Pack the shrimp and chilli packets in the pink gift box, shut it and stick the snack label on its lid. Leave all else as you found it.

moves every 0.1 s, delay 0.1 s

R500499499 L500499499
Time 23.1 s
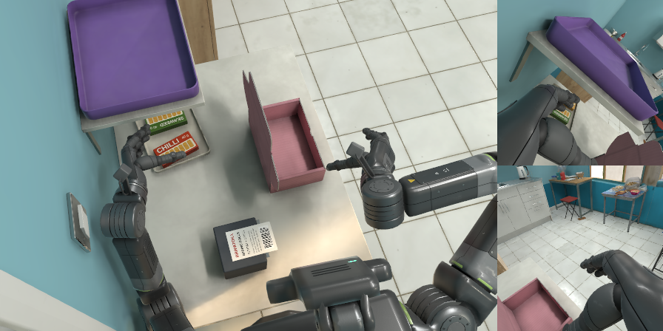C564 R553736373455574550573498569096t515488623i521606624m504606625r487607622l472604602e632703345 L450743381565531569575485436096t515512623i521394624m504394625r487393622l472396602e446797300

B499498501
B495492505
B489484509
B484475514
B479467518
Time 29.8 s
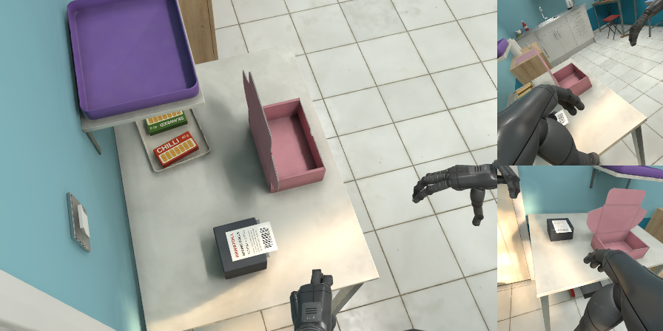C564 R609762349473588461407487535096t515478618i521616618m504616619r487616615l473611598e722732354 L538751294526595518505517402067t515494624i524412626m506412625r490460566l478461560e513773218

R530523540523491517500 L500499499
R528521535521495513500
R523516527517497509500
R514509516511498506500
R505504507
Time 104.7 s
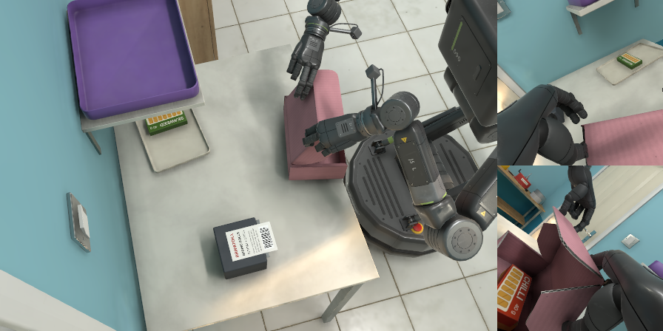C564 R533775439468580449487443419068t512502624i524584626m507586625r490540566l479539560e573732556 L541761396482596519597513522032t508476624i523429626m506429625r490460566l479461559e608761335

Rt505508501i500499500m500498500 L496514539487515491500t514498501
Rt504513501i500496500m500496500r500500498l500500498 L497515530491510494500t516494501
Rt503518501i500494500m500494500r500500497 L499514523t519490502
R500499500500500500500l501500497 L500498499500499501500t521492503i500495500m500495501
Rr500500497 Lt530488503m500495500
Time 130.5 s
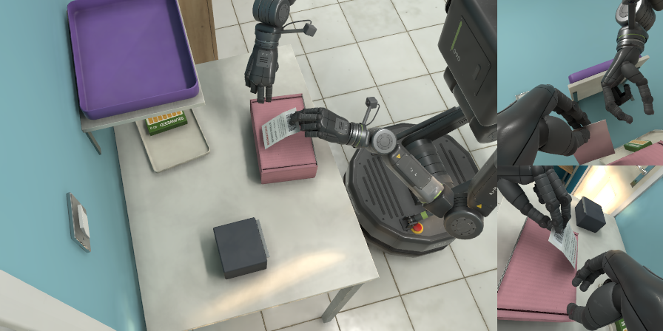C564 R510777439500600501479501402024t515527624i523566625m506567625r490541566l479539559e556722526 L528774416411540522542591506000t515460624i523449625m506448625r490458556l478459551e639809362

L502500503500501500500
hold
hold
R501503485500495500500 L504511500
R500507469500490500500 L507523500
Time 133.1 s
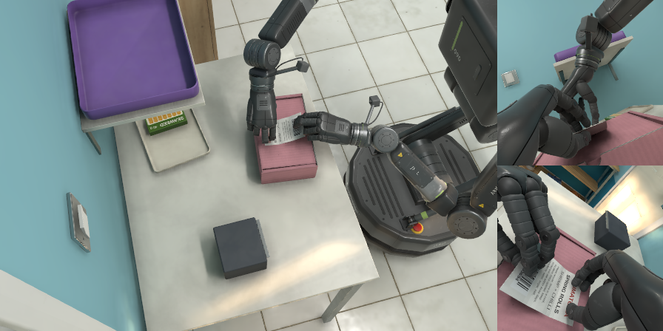C564 R510792417499600500503500400024t516526625i524565626m506566625r490541566l479539559e551734504 L532788419421557524560580508004t515464624i523445625m506444625r490459556l479459551e642809362

Rm501501501 L501499500501500487500t500507500r500501504l500501506
Rt499502500 L503499500501500489500t501505500
L506498501501500491500r500501505l501501504
Rt498503499 L508497501501501494500r500500505
L509497501501501497500l501500502
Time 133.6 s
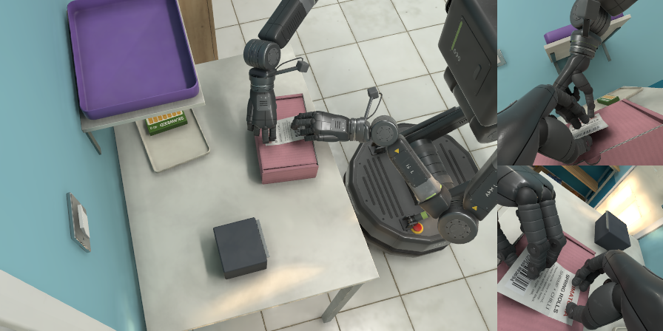C564 R510792417499600500503500400024t517527625i524567625m507566625r490541566l479539559e551734504 L533789419434571525575566510016t514470624i523439625m506439625r490460563l479461558e633804357

L509497501t500500501m500499500
Rt498501500m499501501 L508498501t500496500r500500501
Rt498500500 L509498501t500496500
L512497501
L512497502
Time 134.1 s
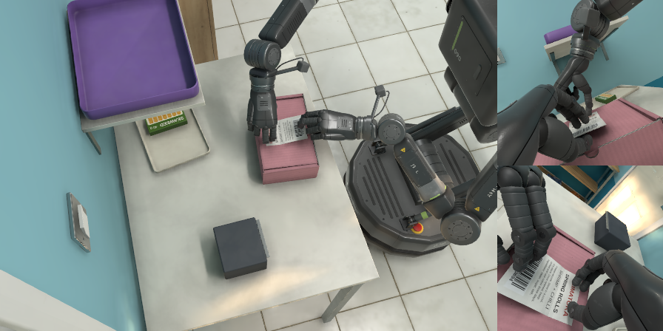C564 R511792416499600500503500400022t515529624i524567625m506566625r490541566l479539559e551734504 L537788420436572526576565510015t515469624i523439625m506438625r490460566l479461560e634804356

Rt498499501m499502501 L508497501
hold
L501499500
Rt499498500i500499500
Rt499497500m501502500
hold
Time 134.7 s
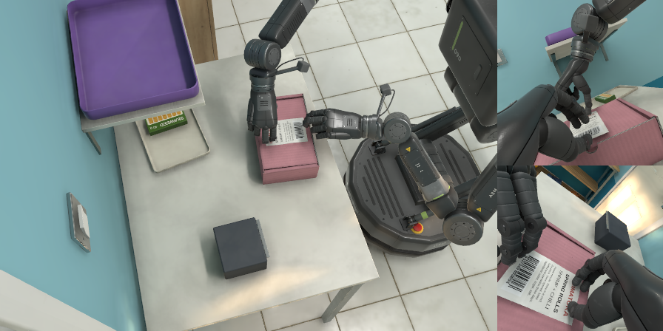C564 R511792417499600500503500400022t515529624i524567625m506566625r490541566l479539559e551734504 L540787420436572526576565510014t515468624i523439625m506438625r490460566l479461560e636804356

Rt499497500
Rm500502501 L499500501
Rt499497501
hold
Rt499497501
Rt499496501m500501501
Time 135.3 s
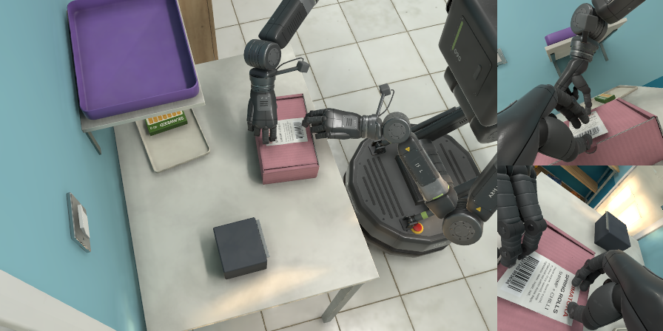C564 R511792416499600500503500400023t515528624i524566625m506567625r490541566l479539559e551734504 L540788420436572526576565510014t515468624i523439625m506438625r490460566l479461560e636805356

hold
R500503502 L504495497t500506500i500493500m500494500
R500498502 L509487493500502500500t500512500i500488500m500488500e499492485
R506492503500499499500t499495500 L511481479501506499500t500516500i500483500m500484500e503480465
R516488504t500497500 L508482460502511498500t500517500i500483500m500483500e513463442
R526489504t501501500m500499500 L505483443502514498500e525444426
R530497504t501503500m500499499 L504483435503517498500
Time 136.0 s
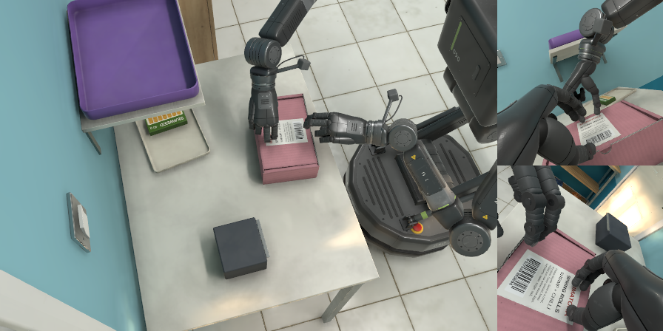C564 R513790417500600500504500400028t514524625i524566625m506568626r490541566l479539559e551732506 L543783413439572532577563505047t515484624i523422625m506422625r490460566l479461560e638798344

R523505503 L503483439503516498500
R511508502 L502486449503513498500t500501500
R503509502 L501489459503511498500
R500508501500500500500 L500491469502508499500
R500506501 L501493479502505499500
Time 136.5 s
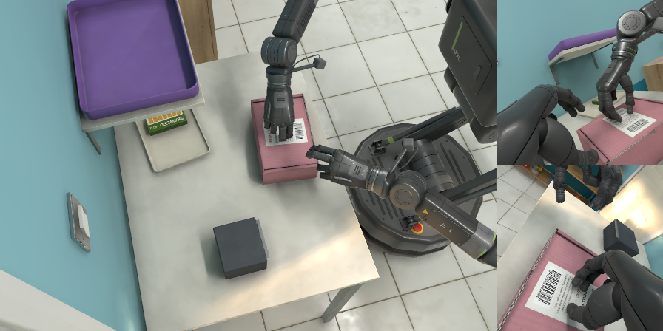C564 R521791418500600500504500400024t515527625i524566625m506567625r490541566l479539559e551731511 L544776386451573548578561488060t515491624i523416625m506416625r490460566l479461560e651763315

R501506501 L502495487501504499500
L501496489e500473495
Re500500499 L499498493e500485497
R501503502t500502499 Le499496499
R501498502 L500500502
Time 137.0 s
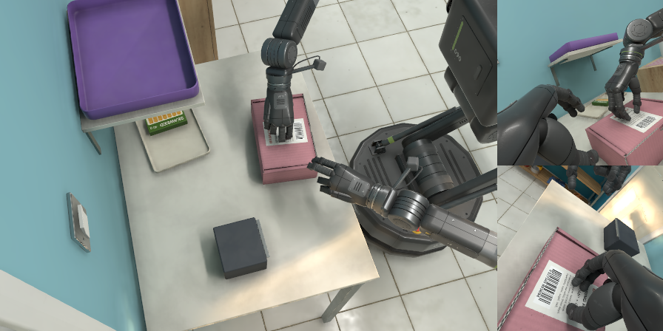C564 R521792418499600500504500400025t515526625i524566625m506566625r490541566l479539559e551731510 L545773378454572552578561484060t515491624i523416625m506416625r490460566l479461560e653747311

R506493502
R515488503m500500501
R523489504t500499500
R526497505t500499501
R520505504e502495507
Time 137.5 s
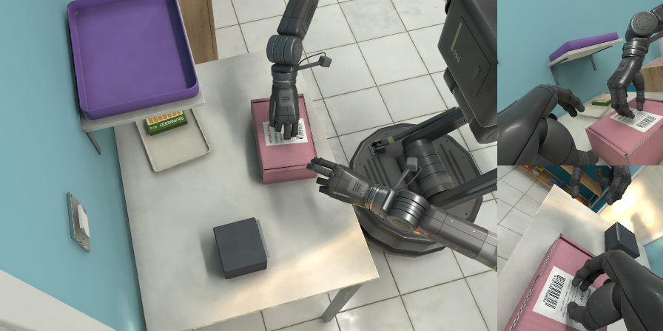C564 R526789419500600500504500400023t515528624i524566625m506567626r490541566l479539559e552728513 L544774378455572552578560484060t515491624i523416625m506416625r490460566l479461560e653747311

R510510502m500500499
R503511501
R500509501
R500505501
hold
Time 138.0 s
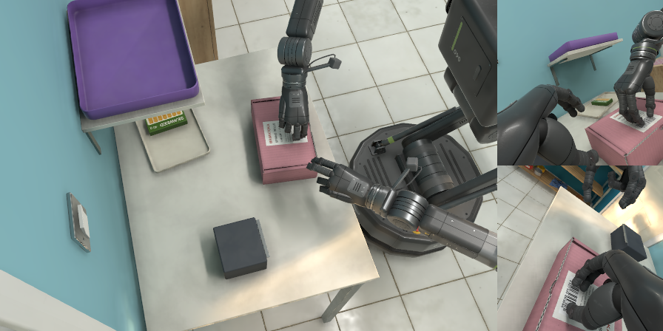C564 R531792419500600500504500400024t516527625i524566625m506566625r490541566l479539559e552728515 L545774378455572552578560484060t515491624i523416625m506416625r490460566l479461560e653747311

R501499502t499500500
R501486502
R501474511496505499500
R502465526491512497500e512487540
R502467543486519495500e521490560
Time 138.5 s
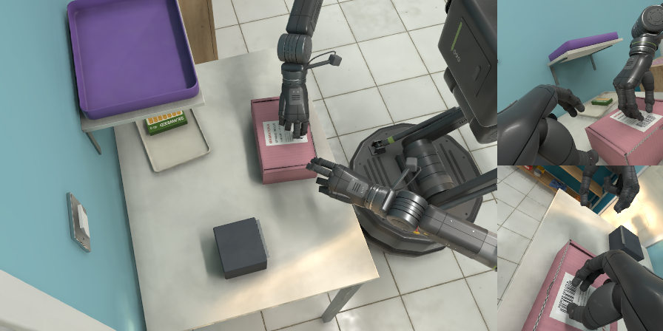C564 R531788420500600499502499400024t515527625i524566625m506566625r490541566l479539559e553726517 L544774378455572552578560484060t515491624i523416625m506416625r490460566l479461560e653747311

R502469554482524493500e532495573 L502498502500500500500
R503472559481526493500
R503471561480528492500 L500499501
R504473557481526492500
R503476552483524493500
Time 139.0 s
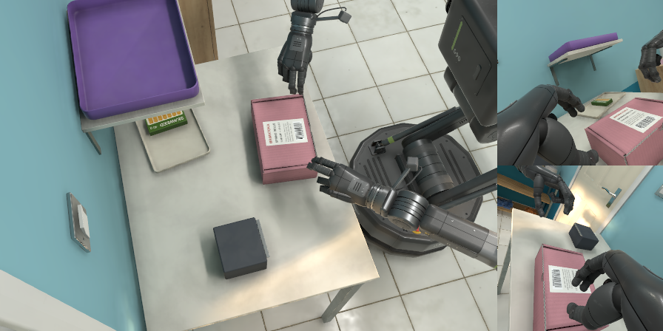C564 R532773444504595469461473412024t515527625i524566625m506566625r490541566l479539559e570724552 L545774378455572552578560484060t515491624i523416625m506416625r490460566l479461560e653746311

R503480542486519494500
R502486531490514496500
R502491519494509497500
hold
hold
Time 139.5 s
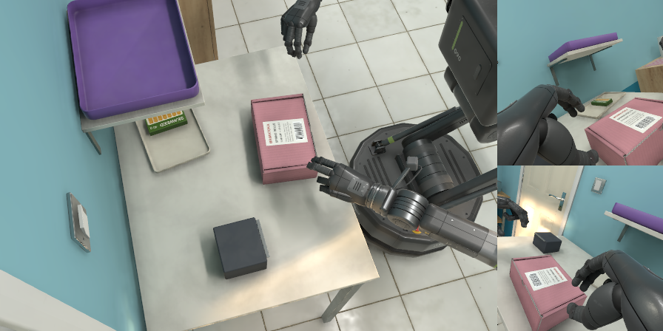C564 R533764463499586448435460435024t515527625i524566625m506566625r490541566l479539559e590730570 L545774378455572552578560484060t515491624i523416625m506416625r490460566l479461560e652747311

hold
R500499500
hold
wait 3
L502499500
hold
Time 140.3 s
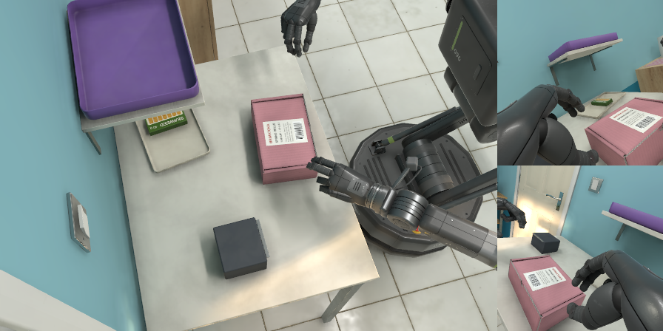C564 R533763463499586448434461436024t515527625i524566625m506566625r490541566l479539559e590730570 L544774378455572552578560484060t515491624i523416625m506416625r490460566l479461560e652747311

hold
hold
hold
hold
hold
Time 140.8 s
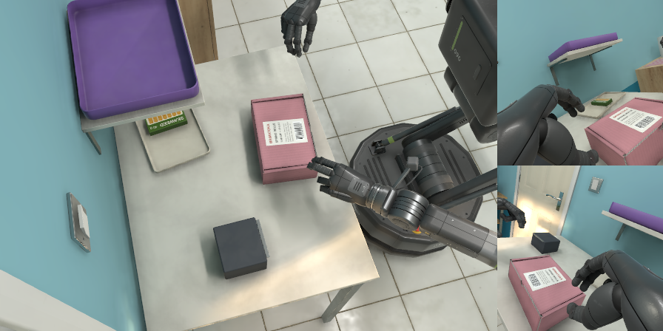C564 R533763463499586448434461436024t515527625i524566625m506566625r490541566l479539559e590730570 L545774378455572552578560484060t515491624i523416625m506416625r490460566l479461560e653747311

hold
hold
hold
hold
hold
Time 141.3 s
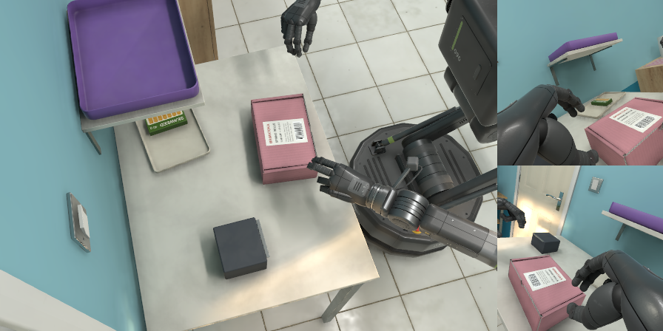C564 R533763463499586448434461436024t515527625i524566625m506566625r490541566l479539559e590730570 L545774378455572552578560484060t515491624i523416625m506416625r490460566l479461560e653747311

done
